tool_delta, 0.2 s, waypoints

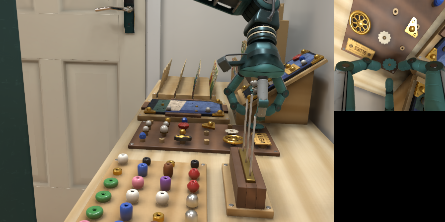R 197 219 738, 0 100 0, 10 0 99, 43, tips 0 -30 136, 26 15 136, -26 15 136. Base. Camera 248, 0 27 96, 100 -2 0

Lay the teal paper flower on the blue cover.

R500500510500500500501t500500500i500500500m500500500 B500500500
